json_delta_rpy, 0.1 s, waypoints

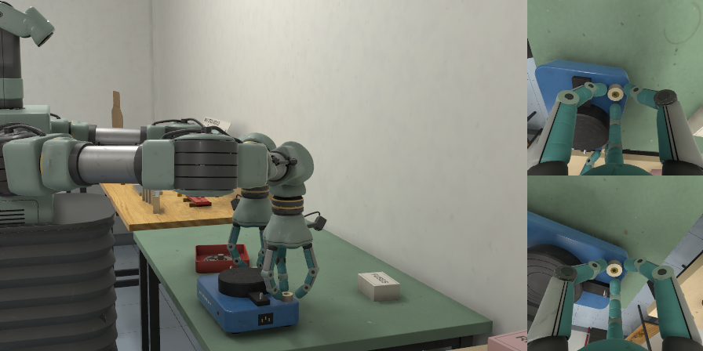R 524 -260 72, 0 0 -100, -8 -100 0, 30, tips 0 -22 147, 20 12 147, -20 12 147. L 512 -84 71, 0 0 -100, 75 66 0, 30, tips 0 23 146, 19 -11 147, -21 -12 147. Base. Camera 114 -1424 489, 29 94 -16, 96 -30 0

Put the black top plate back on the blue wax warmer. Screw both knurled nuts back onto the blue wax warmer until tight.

{"right": {"position": {"x": 0.0, "y": 0.0, "z": -6.0}, "rotation": {"roll": -0.1, "pitch": -0.2, "yaw": 0.1}, "grip": 0.10, "thumb": {"thumb_x": 0.0, "thumb_y": 8.1, "thumb_z": 0.0}, "index": {"index_x": -7.6, "index_y": -4.4, "index_z": 0.1}, "middle": {"middle_x": 7.5, "middle_y": -4.3, "middle_z": 0.1}}, "left": {"position": {"x": 0.0, "y": -0.2, "z": -3.7}, "rotation": {"roll": -0.1, "pitch": -0.3, "yaw": 0.0}, "grip": 0.11, "thumb": {"thumb_x": 0.0, "thumb_y": -8.0, "thumb_z": 0.1}, "index": {"index_x": -7.7, "index_y": 4.5, "index_z": 0.1}, "middle": {"middle_x": 7.2, "middle_y": 3.1, "middle_z": 0.0}}, "base": {"forward": -0.2, "left": 0.3, "turn_left": 0.0}}
